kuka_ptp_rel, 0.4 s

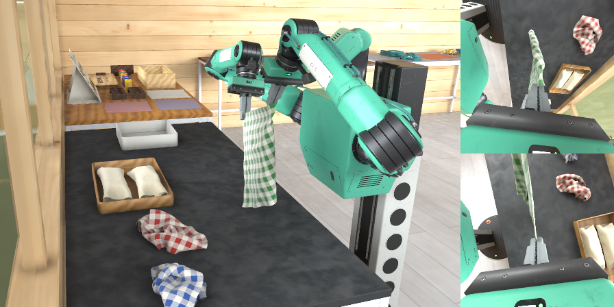R joints 116 47 -75 130 -64 80 2, 385 -88 269, 17 39 -91, 99 -7 15, 2. L joints 119 49 -67 118 128 -90 -7, 388 126 366, 12 -44 -89, 99 3 12, 2. Torso joints 494. Base. Camera 896 1266 649, -31 -89 -33, -95 32 2

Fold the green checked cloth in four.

R: PTP_REL {A1 7.52, A2 -6.61, A3 -0.34, A4 -7.63, A5 6.03, A6 15.95, A7 -1.78}
R: GRIP(0.0)
L: PTP_REL {A1 0.37, A2 -0.33, A3 -0.53, A4 3.68, A5 -2.17, A6 0.47, A7 2.32}
L: GRIP(0.0)
